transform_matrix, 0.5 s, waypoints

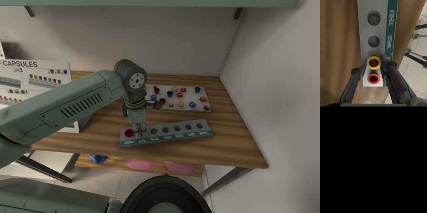R 501 115 848, 0 0 -100, -97 -24 0, 34. Base. Head 6 45. Camera 237 9 1247, 71 8 -70, 11 -99 0
matrix: 0.239 -0.971 -0.001 0.501 -0.971 -0.239 -0.003 0.115 0.003 0.002 -1.000 0.848; gripper: 0.034
base: 0.000 0.000 0.000
head: 0.105 0.777

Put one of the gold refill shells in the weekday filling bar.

matrix: 0.239 -0.971 0.002 0.501 -0.971 -0.239 -0.002 0.115 0.003 -0.001 -1.000 0.843; gripper: 0.047
